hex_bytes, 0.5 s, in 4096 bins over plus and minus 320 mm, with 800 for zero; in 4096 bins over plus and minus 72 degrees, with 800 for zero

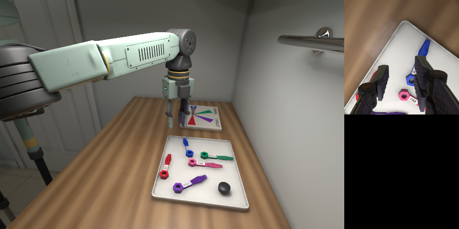R 18 275 501, -1 100 0, 89 1 45, 34. Base. Camera 388, 1 45 89, 100 -1 0

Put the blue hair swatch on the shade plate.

6CB88D8CF8028039C2B82800800800
